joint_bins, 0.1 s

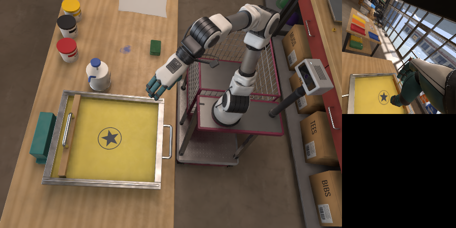R joints -1 -24 -48 91 -18 58 -7, 449 -513 1388, 8 -18 -98, 71 -68 18, 53, tips 15 13 125, 21 81 126, 4 81 125, -12 81 122. Camera 857 -573 2120, -41 11 -91, -3 99 13

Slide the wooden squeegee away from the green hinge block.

126 136 116 129 130 115 131 142 128 128 128 128 128 128 128 128 128 128 128 128
